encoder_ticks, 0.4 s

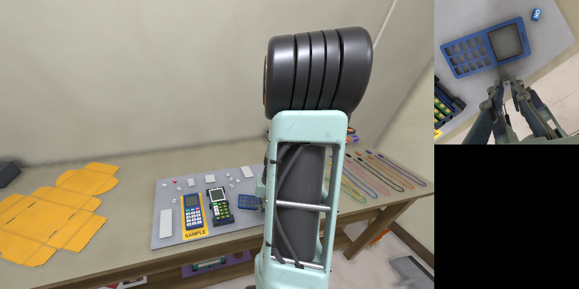R joints 9 19 -21 131 12 32 -14, 342 -165 52, 0 0 -100, -42 -91 1, 15. Torso joints 388. Base. Camera 6 112 660, 79 -21 -57, -25 -97 0
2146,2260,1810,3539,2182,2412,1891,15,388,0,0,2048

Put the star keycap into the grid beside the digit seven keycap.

2002,2182,1857,3558,2116,2457,1995,11,388,0,0,2048
